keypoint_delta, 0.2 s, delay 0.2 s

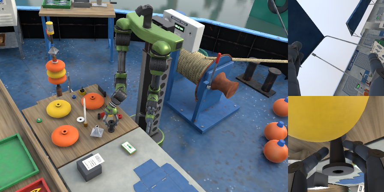R -110 1328 1277, 7 90 -42, 99 0 17, 27, tips 0 -23 145, 12 22 146, -12 21 146. L 141 1079 1108, -11 -58 -80, -8 81 -58, 126, tips 0 75 145, 12 -74 147, -12 -74 147. Base. Camera 2178, 6 63 78, 100 -10 0

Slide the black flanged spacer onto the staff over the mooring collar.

R500500500506500501494500499t500501500i500494500m500499500 L500500500500500500500500500 B500500500
